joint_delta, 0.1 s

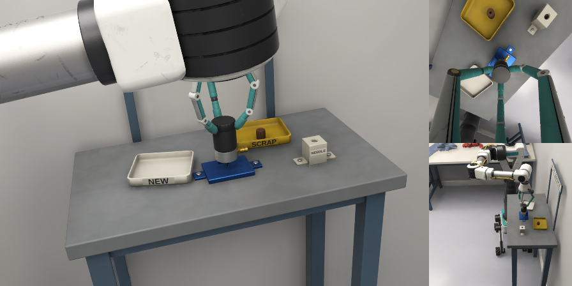R joints 102 19 -89 86 -84 94 -22, 525 45 953, 0 0 -100, -1 -100 0, 37, tips 0 -24 198, 22 14 199, -21 13 199. Torso joints 287. Camera 304 -680 1294, 24 86 -45, 95 -31 -9

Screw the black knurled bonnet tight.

R506501491499507495843486t500525492i465478484m534480485
